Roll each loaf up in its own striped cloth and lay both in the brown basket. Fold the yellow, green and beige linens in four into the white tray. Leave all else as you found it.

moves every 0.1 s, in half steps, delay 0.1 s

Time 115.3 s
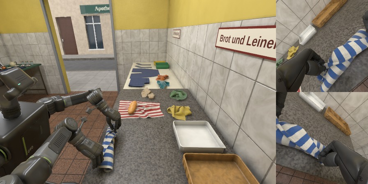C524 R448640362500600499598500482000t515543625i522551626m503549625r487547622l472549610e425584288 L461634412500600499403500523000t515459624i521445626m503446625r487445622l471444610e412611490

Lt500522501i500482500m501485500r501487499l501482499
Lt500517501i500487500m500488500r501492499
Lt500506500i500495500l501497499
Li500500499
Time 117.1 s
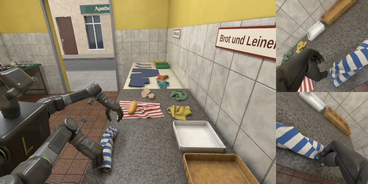C524 R448640362500600499598500482000t515543625i522551626m503549625r487547622l472549610e425584288 L461623424500600500400500507035t515478624i521428625m504428625r488428622l473425609e409604493

L512490521
L505496511
hold
hold
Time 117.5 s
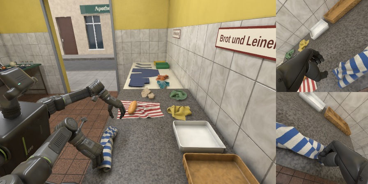C524 R448640362500600499598500482000t515543625i522551626m503549625r487547622l472549610e425584288 L463622427500600500400500505035t515478624i521428625m504428625r488428622l473425609e408604494

hold
Rt504531484i497482492m502492496r500502500l500502500
Rt502512494i499496498m501503499r499511501l498509501
Rt500490499i500512500m501514500r499522502l498521501
Rt500480501i501517500m500518500r500516500l500517500
Rt500478501i498518499m500518500r501508499l501511499
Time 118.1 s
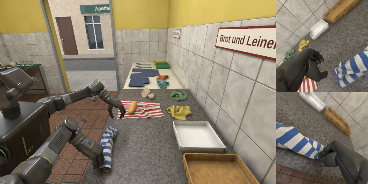C524 R448640362500600499598500482001t515541623i522556626m504557625r486562623l470563611e425584288 L463622427500600500400500505035t515478624i521428625m504428625r488428622l473425609e408604494

Rt500487500i499511499m500509500r501505498l502506499
Rt500496500i499503500
Rr500504500
Rt500501500i500499500
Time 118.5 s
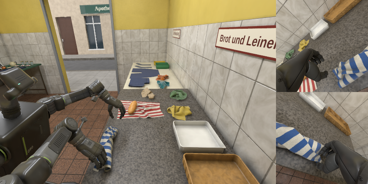C524 R448640362500600499598500482031t515523624i521570625m504570625r488569621l472572610e425584288 L463622427500600500400500505035t515478624i521428625m504428625r488428622l473425609e408604494

hold
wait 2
R494486497t500497500i500503500m500503500r500503500l500503500 L495494511500498500500
R490474495t500491500i500509500m500508500r500509500l500509500 L493488527
R489460495t500486500i500514500m500513500r500513500l500513500 L489484541
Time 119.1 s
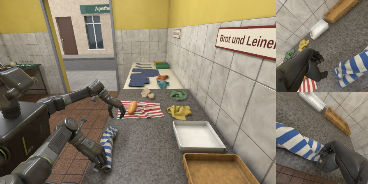C524 R448639362500600500598500482033t515523624i521571625m504571625r487571622l473574610e424582288 L463621429500600500400500504035t515478624i521428625m504428625r488428622l473425609e406604496

R488452499t500483500i500516500m500516500r500514500l500515499 L486482551500498500500
R497450510502496502500t500482500i500517500m500517500r500517500l500515497 L486482557
R504456521501494506500t500485500i500514500m500514500r500515500l500511496 L486482559500498500500
R511464529501492508500t500491500l500507497 L488484557
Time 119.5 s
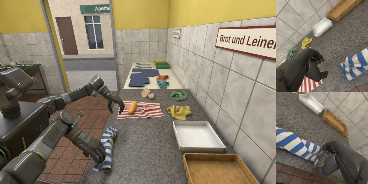C524 R446629363499600500599501484073t515503625i521591625m504591626r487591622l472593608e423578288 L460618440500600500400500503035t515478624i521428625m504428625r488428622l473425609e398604502

R512470538501492506500i500503500 L490486557500498500500
R513476544501494506500 L489488559
R511480545501494506500 L488490557500498500500
R511488547502494504500e512490540 L488492557e453496525
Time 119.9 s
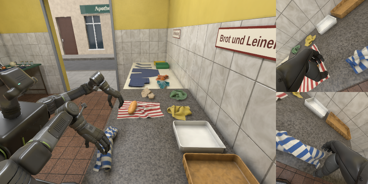C524 R449624372493600500599507489085t515496625i521597625m504597625r487597622l473595607e426576296 L458616452500600500400500502035t515478624i521428625m504428625r488428622l473425609e389604508

R509494547502494504500 L490496557500498500500
R509496547502494504500 L489496559500496500500
R507498549501494506500 L489498559
R507500549501494506500 L492498557502496500500
